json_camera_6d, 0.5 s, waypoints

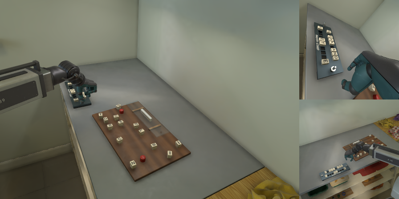R -325 -12 1065, -6 84 55, 34 -50 80, 14, tips 15 24 122, 15 71 122, 6 35 86, -9 31 78, -18 33 70. Base. Camera 654, 6 -84 -54
{"arm": {"position": [-0.325, -0.012, 1.065], "rotation": [-0.939, -0.233, 0.253, 0.338, -0.498, 0.799], "gripper": 0.014, "thumb": [0.015, 0.024, 0.122], "index": [0.015, 0.071, 0.122], "middle": [0.006, 0.035, 0.086], "ring": [-0.009, 0.031, 0.078], "little": [-0.018, 0.033, 0.070]}, "base": [0.000, 0.000, 0.000]}

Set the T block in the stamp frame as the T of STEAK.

{"arm": {"position": [-0.242, 0.044, 0.995], "rotation": [-0.969, 0.080, -0.235, -0.240, -0.537, 0.809], "gripper": 0.014, "thumb": [0.015, 0.024, 0.122], "index": [0.015, 0.071, 0.122], "middle": [0.006, 0.036, 0.087], "ring": [-0.009, 0.031, 0.078], "little": [-0.018, 0.032, 0.070]}, "base": [0.000, 0.000, 0.000]}
